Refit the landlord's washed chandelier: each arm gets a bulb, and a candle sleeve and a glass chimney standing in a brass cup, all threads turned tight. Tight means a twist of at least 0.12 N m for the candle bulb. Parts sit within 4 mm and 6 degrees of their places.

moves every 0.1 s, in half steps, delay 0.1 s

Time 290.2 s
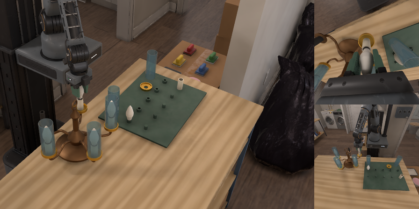C540 R442773582500600500577500564032e419660633

hold
hold
hold
R500502500500500500510
R500502500500500500508
hold
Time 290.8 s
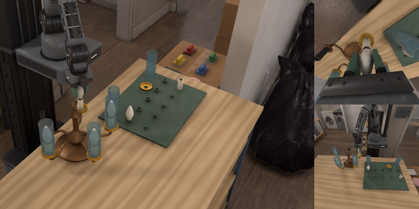C540 R442773582500600500582500557032e419660633

hold
hold
hold
R500498500500476500500
R500498500500434500500
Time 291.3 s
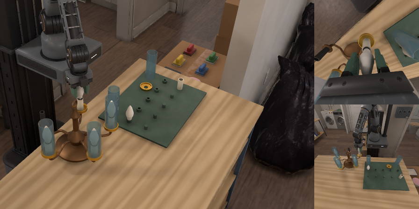C540 R442773582500600500581500559040e419660633

R500500500500406500500
R500500500500398500500
R500500500500398500500
R500500500500398500500
R500500500500398500500
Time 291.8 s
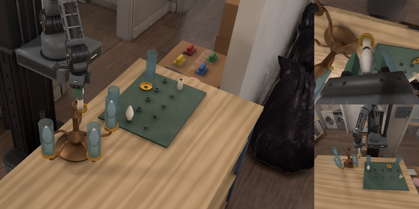C540 R442773582500600500504500600040e419660633

R500500500500398500500
R500500500500396500500
R500500500500396500500
R500500500500398500500
R500500500500398500500
